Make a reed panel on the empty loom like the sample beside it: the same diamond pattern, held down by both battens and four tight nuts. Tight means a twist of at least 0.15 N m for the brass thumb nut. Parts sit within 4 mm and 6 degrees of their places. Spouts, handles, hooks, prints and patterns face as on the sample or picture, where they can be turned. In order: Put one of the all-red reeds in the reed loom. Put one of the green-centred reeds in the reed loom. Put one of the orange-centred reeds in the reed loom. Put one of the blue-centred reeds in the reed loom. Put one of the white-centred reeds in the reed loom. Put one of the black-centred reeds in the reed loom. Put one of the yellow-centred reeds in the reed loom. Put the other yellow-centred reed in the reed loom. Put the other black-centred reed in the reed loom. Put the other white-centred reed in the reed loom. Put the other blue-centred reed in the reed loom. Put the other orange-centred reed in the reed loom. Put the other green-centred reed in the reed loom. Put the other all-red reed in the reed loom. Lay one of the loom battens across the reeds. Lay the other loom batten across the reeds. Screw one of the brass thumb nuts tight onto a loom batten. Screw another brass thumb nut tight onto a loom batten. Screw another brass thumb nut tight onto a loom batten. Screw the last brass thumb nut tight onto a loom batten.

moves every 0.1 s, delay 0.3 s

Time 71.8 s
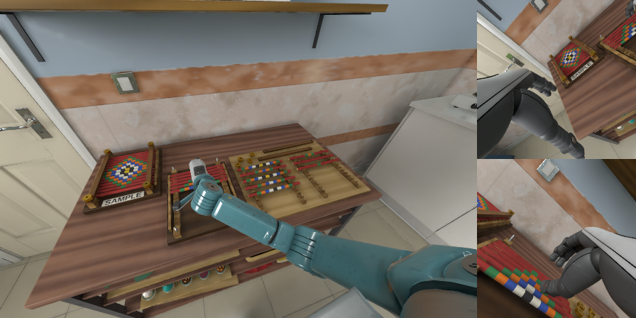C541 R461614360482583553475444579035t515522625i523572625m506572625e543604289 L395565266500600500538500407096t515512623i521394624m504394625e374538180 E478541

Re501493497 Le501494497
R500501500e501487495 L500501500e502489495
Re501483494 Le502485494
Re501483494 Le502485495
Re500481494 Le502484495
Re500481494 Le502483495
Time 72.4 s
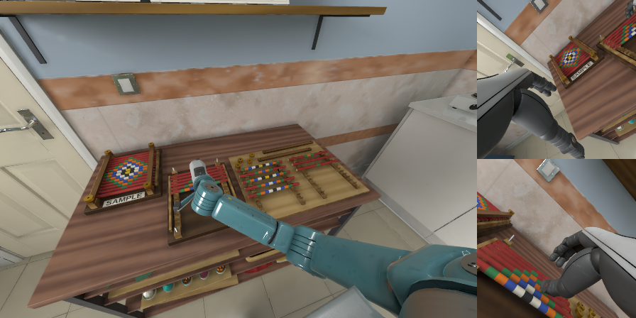C541 R460617362482583553475444579035t515522625i523572625m506572625e542603289 L394568268500600500538500407096t515512623i521394624m504394625e374538180 E478541

Re499483495 Le502484496
R500500500e499485496 L500500500e501487497
R500499500e499489497 L500499500e501490498
Re500493499 Le501494499
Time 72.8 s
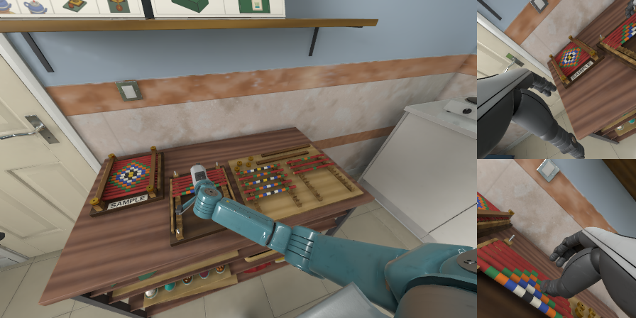C541 R459626364482583553475444579035t515522625i523572625m506572625e541603289 L393576270500600500538500407096t515512623i521394624m504394625e374539180 E478541

hold
hold
hold
R508499505499500499500t500504500i500497501m500496501
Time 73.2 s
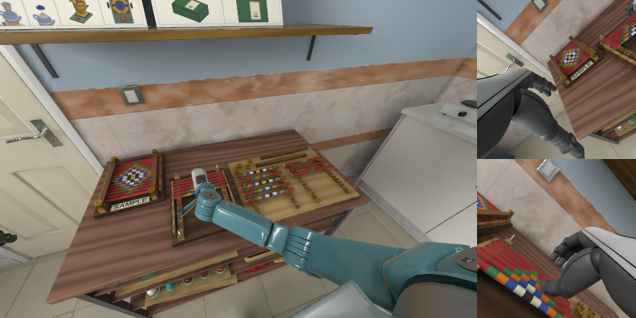C541 R459630365482583553475444579035t515522625i523572625m506572625e541604289 L393580271500600500538500407096t515512623i521394624m504394625e374540181 E478541

R518499510496500499500
R531500517493500498500i500496500m500496500
R541500523491500497500t500505499
R548500527490500496500t500501500
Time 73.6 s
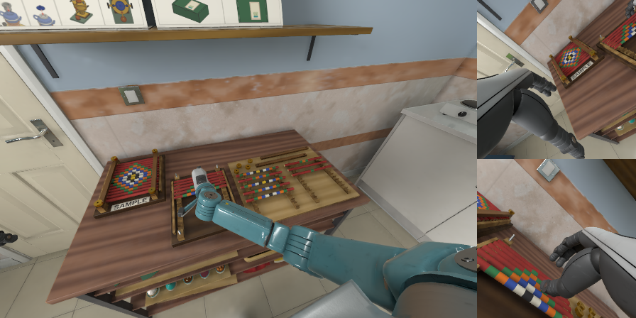C541 R461629366482584552475445580032t515523625i523571626m506570625e543604291 L393580271500600500538500407096t515512623i521394624m504394625e374540181 E478541

R550500528490500496500e535487521
R551500528489500497500e534484521
R551500528489500497500e531482519
R550500527489500496500e528480518
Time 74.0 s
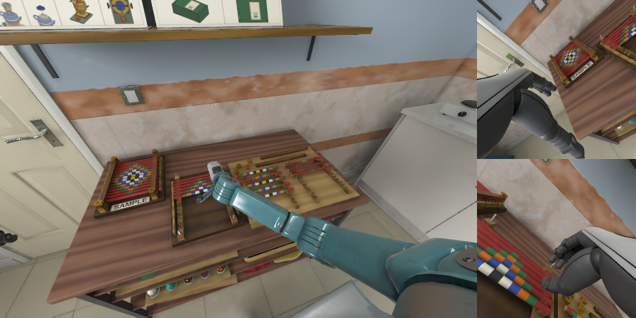C541 R478630375486590541473457586026t515527624i523568625m506568625e556600297 L393580271500600500538500407096t515512623i521394624m504394625e374540181 E478541

R550501528489500496500e525479518
R550501528489500496500e521478517
R549502527490500497500
R546509525493500498500
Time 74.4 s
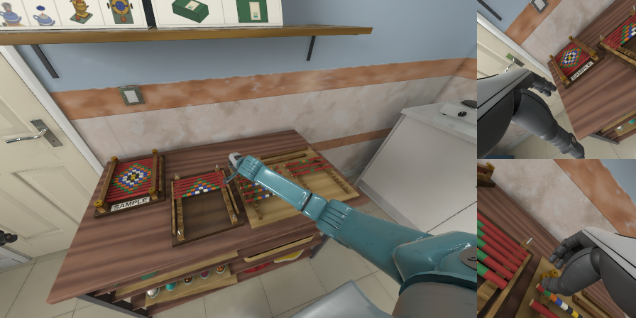C541 R499630387492596526471472592026t515526625i523568625m506568625e568592305 L393580271500600500538500407096t515512623i521394624m504394625e374541181 E478541

R540517521496501499500
R526522513
R511521506
R502514501
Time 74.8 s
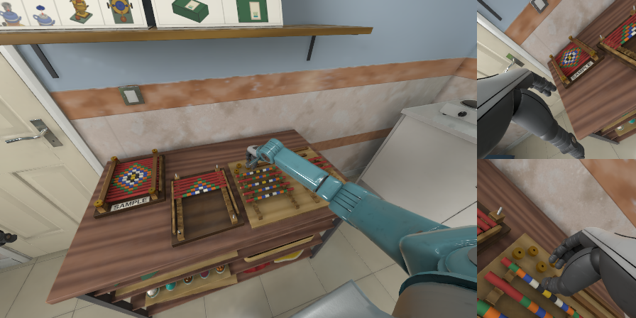C541 R519633397495599514470485594026t515526625i523568625m506568625e573586310 L393580271500600500538500407096t515512623i521394624m504394625e374540181 E478541

hold
hold
hold
hold
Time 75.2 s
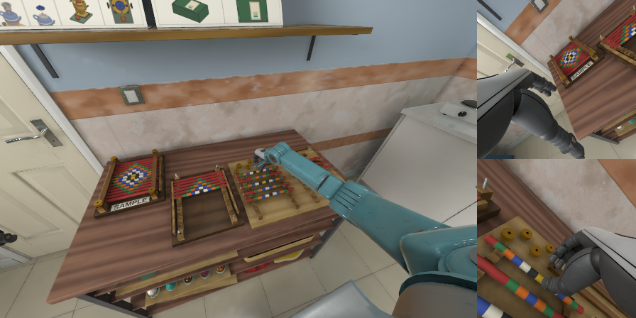C541 R524640400496599514470486594026t515526625i523568625m506568625e572586310 L393580271500600500538500407096t515512623i521394624m504394625e374540181 E478541

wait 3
R500509500499499499500t500505500i500495500m500495500
R500518499i500490500m500490500
R499519499t500505500m500495500
R500515500t500505500i500495500m500495500
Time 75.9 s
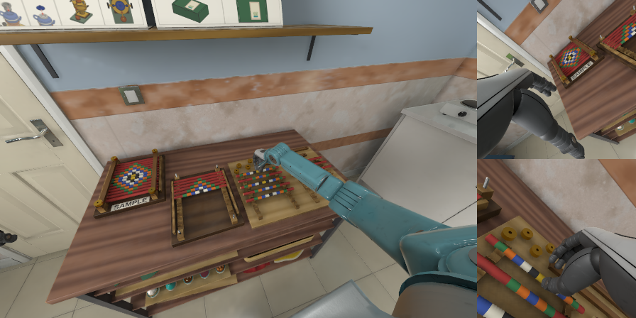C541 R524640400496599514470486594026t515526625i523568625m506568625e572586310 L393580271500600500538500407096t515512623i521394624m504394625e374540181 E478541

R500509500t500505500i500498500
Rt501509497i499496498m500495498
Rt502519492i498490496m500491495
Rt503523490i498488495m499489494
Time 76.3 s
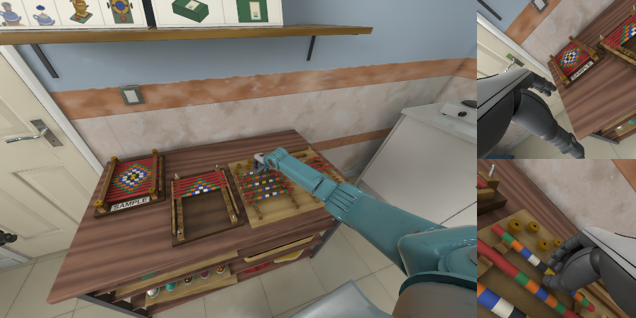C541 R524647400496599513470487594012t515533625i524559625m506560625e569588309 L393580271500600500538500407096t515512623i521394624m504394625e374540181 E478541

R500498500t502523490i498487495m499488494
R500494500t503527487i498484494m499486493
R500486500t503528487m499485493
R499478499
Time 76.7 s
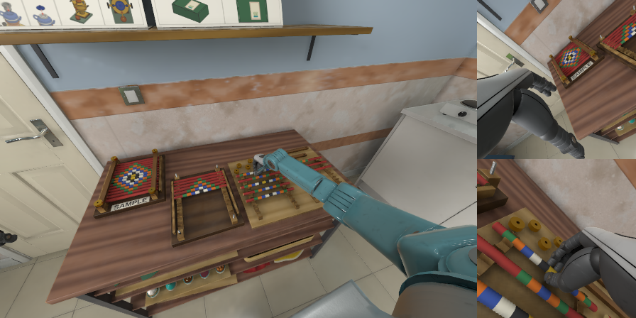C541 R524647400496599513469487594007t515536623i523559625m506559624e569588309 L393580271500600500538500407096t515512623i521394624m504394625e374540181 E478541

R494466496502500501500t503526488
R487459492505500502500t503523490i496487495m500487494
R473467483507500502500t503520492i497490496m500490495
R459482474508499502500t502517494i497491497m500491496e497513490
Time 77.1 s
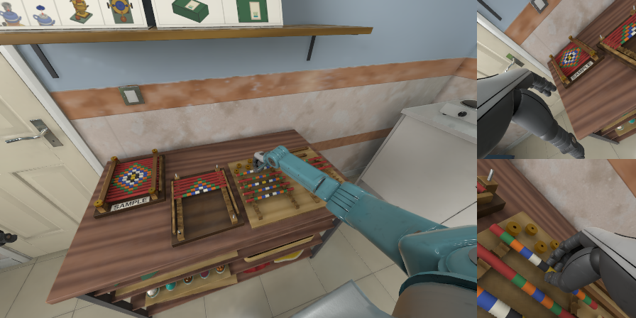C541 R524641399496599513470486594007t515536623i525557625m506558625e573587309 L393580271500600500538500407096t515512623i521394624m504394625e374540181 E478541

R451494469509499503500t502515495m499492497e489518486
R450499468510499503500t502514495i499492497e482521484
R450501468510500504500t502513496m499493497e477522482
R450501468509500504500t501512496i499493497m499494497
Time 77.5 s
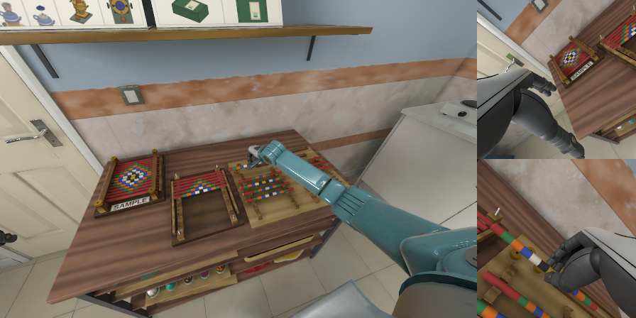C541 R511629391493597523470476592007t515535624i523558625m507558625e572591305 L393580271500600500538500407096t515512623i521394624m504394625e374540181 E478541

R450501469509499503500
R450501469510499503500
R450501468510500503500t502516494i499492497m500493496
R451502468509500503500t502518494i499491497m500491496e466512480
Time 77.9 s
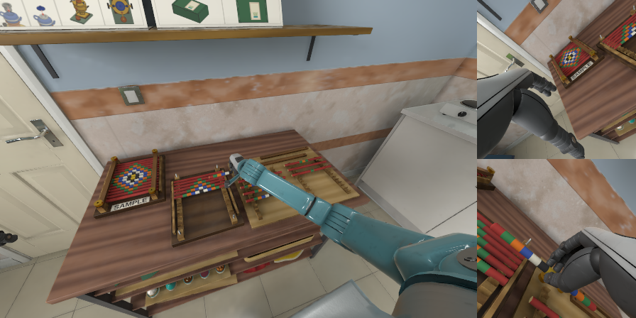C541 R490629378488592536471462588008t515535624i524558625m506558625e562600297 L393580271500600500538500407096t515512623i521394624m504394625e374540181 E478541

R454509472508499502500t502519493i498490497e468509482
R461518476507499502500t502520492i498489496m499490495e470506482
R475523484t502519493e479504486
R489521492t502518494i498490497m498491496e489502493
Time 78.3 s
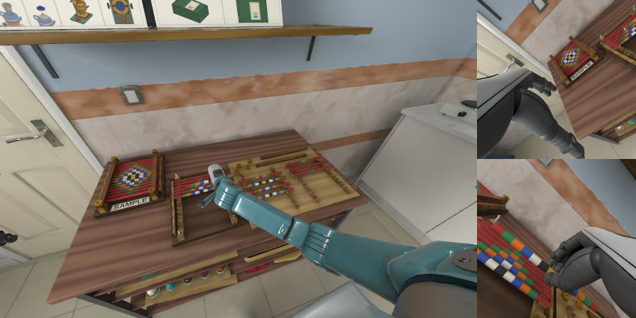C541 R469630366484586548473449582007t515535624i524558625m507558625e548606289 L393580271500600500538500407096t515512623i521394624m504394625e374541181 E478541

R498514498t502517494i498491497m499491496
R500505500t502516495
Rt502514495i499492497m500493497
Rt502512496i499493497m499494497
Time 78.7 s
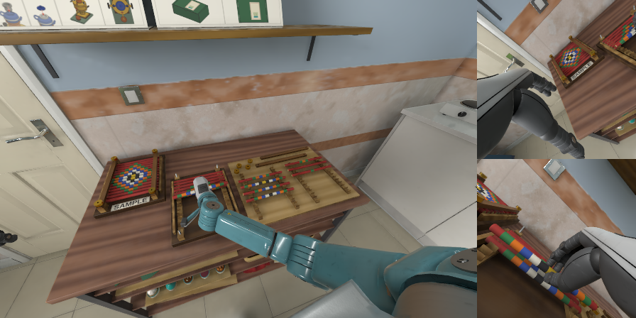C541 R460638360482583552473445579007t515535624i524557625m506558625e542607285 L393580271500600500538500407096t515512623i521394624m504394625e374540181 E478541

Rt501511497i499494498m499495498
Rt501510497i499495498
Rt501512497i499494498
R501500501
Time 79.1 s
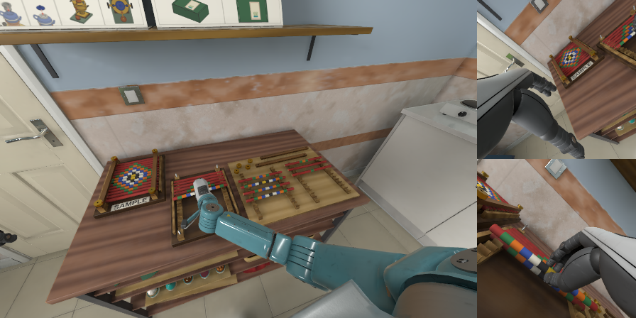C541 R460638360482583552473445579008t515534624i524557625m506558625e542607284 L393580271500600500538500407096t515512623i521394624m504394625e374540181 E478541

hold
Rt501510497i499495498
Rt501508497m500496498
Rt501507498i499496499
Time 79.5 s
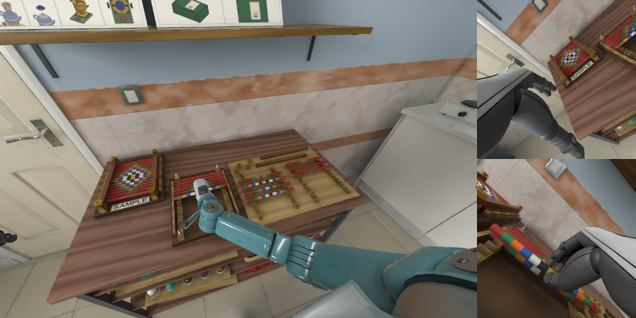C541 R460638360482583552473445579008t515534624i524557625m506558625e542607285 L393580271500600500538500407096t515512623i521394624m504394625e374540181 E478541

Rt501506498i499497499m500497499
R499503500501501500500t501510497i499495498m500495498
R499508501501502501500t501511497
R498512501t501512496i499494498m499494497
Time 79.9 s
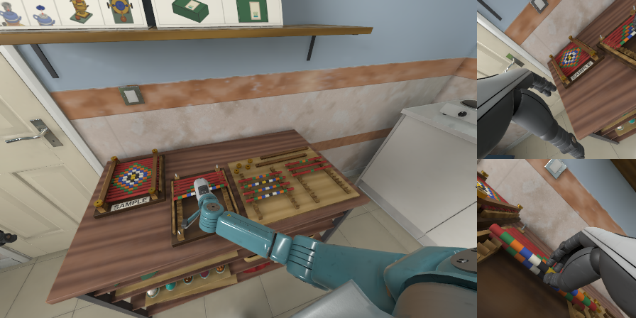C541 R460638360482583552473445579009t515534624i524557625m506558625e542607285 L393580271500600500538500407096t515512623i521394624m504394625e374540181 E478541

R500513501500501501500t502513496
R500509500i498493498
Rt502513496
Rm500494498
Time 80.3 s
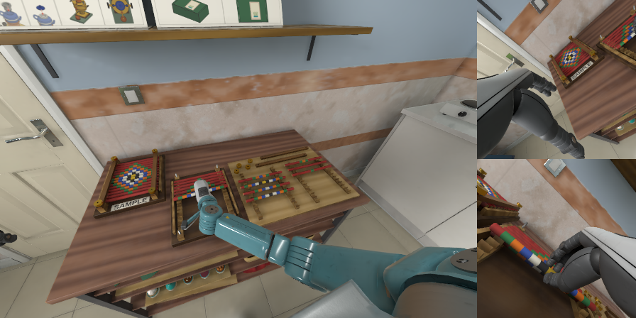C541 R460642361482583553475444579008t515534624i524557625m506558625e540607284 L393580271500600500538500407096t515512623i521394624m504394625e374540181 E478541

R500502500
hold
hold
Rt501511497i499494498
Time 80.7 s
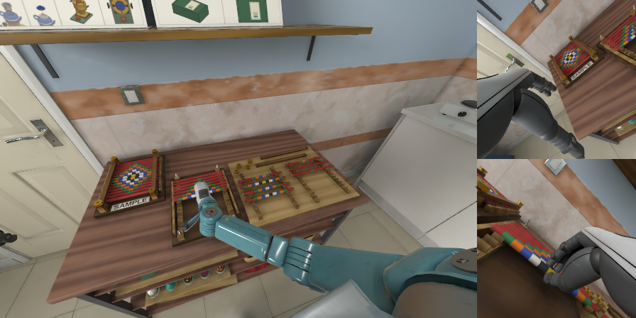C541 R460643361482583553475444579008t515534624i523557625m506558625e540607283 L393580271500600500538500407096t515512623i521394624m504394625e374540181 E478541

Rt501507498i500496499m500497498
R500501501t500501500i500499500m500499500
Rt500499500i500501500m500501500
Rt500499500i500502500m500502500
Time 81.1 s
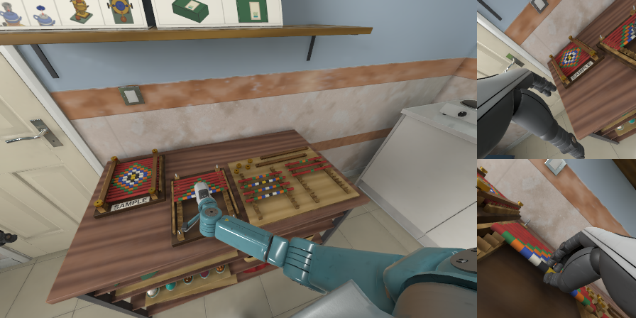C541 R460643360482583553475444579008t515534624i523557625m506557625e540607283 L393580271500600500538500407096t515512623i521394624m504394625e374540181 E478541

Rt500499500i500503500m500503500
Rt500498500i500504500m500503500
Rt500493499i500510500m500508500
Rt500494500i500512500m500509500
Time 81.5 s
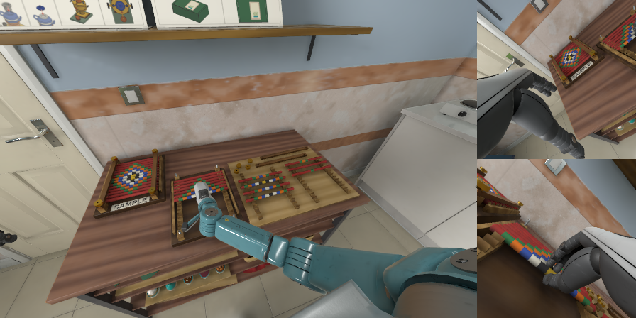C541 R460643361482583553475444579012t515532625i523558625m506559625e540607283 L393580271500600500538500407096t515512623i521394624m504394625e374540181 E478541

R500500501t500496500i500512500m500509500
Ri500504500m500507500
R500496500i500499500m500501500
R500488500i501497501
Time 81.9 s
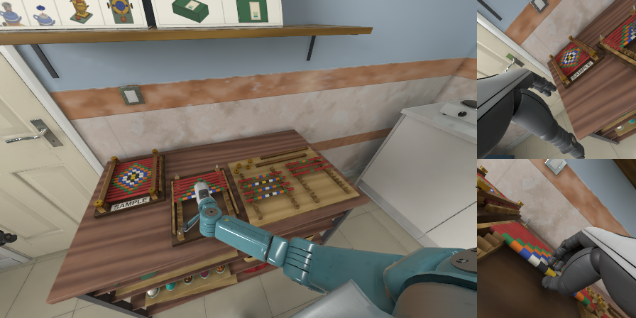C541 R460644361482583553475444579026t515526624i523568625m506566625e540607283 L393580271500600500538500407096t515512623i521394624m504394625e374540181 E478541

R503478501499500500500m500498501
R512467504497500499500m500498500
R524466508494500498500i500499500e523497513
R539478512492500497500e532496515
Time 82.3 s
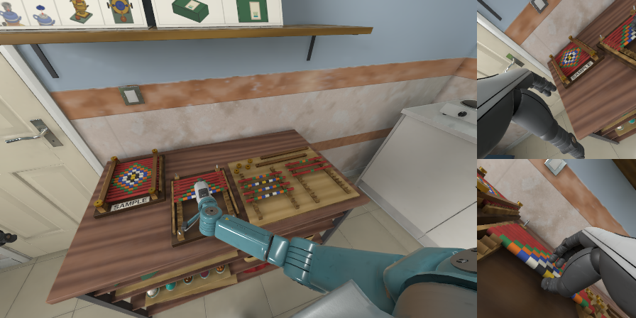C541 R460640361482583553475444579028t515526624i524569625m506569625e541607284 L393580271500600500538500407096t515512623i521394624m504394625e374540181 E478541

R549491516491500497500e538495514
R553498517491500497500e541494513
R553500517491500497500e540491513
R553501517490500496500e539489512
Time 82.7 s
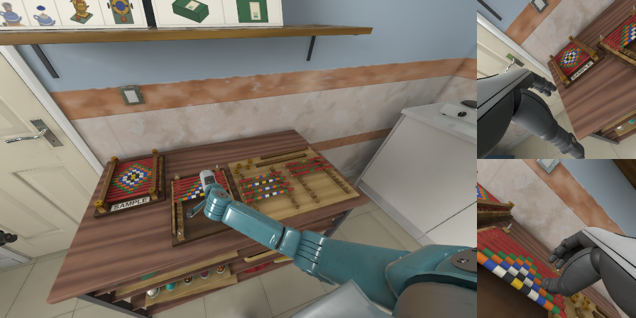C541 R472630364485588545474452584027t515526625i524568626m506568625e554606289 L393580271500600500538500407096t515512623i521394624m504394625e374540181 E478541

R553501517490500496500e538486512
R553500517491500497500e537483511
R553501517491501497500e535481510
R553501517490501497500
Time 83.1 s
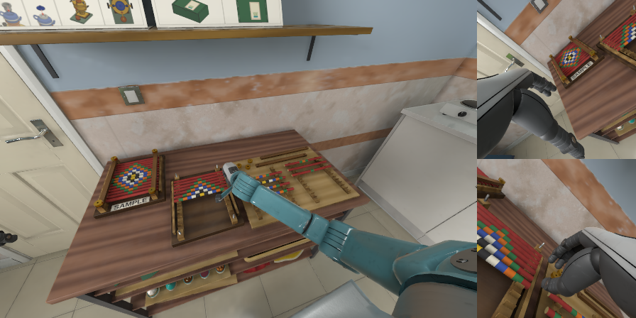C541 R495630371489594533471465589027t515526625i524568626m506568625e570601294 L393580271500600500538500407096t515512623i521394624m504394625e374540181 E478541

R551505516491500497500
R547512515492500498500
R537519512494500498500
R521522507
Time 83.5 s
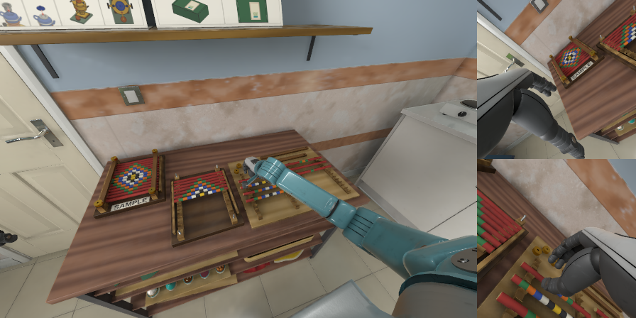C541 R517631378494598520471479593027t515526625i524568626m506568625e584593298 L393580271500600500538500407096t515512623i521394624m504394625e374540181 E478541

R508519502
R502511500
hold
hold
